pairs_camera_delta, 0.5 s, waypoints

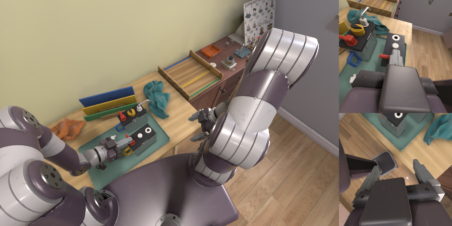R 108 74 683, -57 44 69, -1 -85 53, 94. L -193 131 705, 67 -27 69, 66 64 -39, 0. Base. Camera 1750, 0 -53 -85

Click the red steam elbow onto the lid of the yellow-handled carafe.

R: position x=-2 y=-3 z=+2 rotation rx=-0.1 ry=+0.0 rz=+0.0 | L: position x=-9 y=-12 z=-2 rotation rx=-0.8 ry=+0.0 rz=+0.2 | base forward=+0 left=+0 turn_left=+0.0
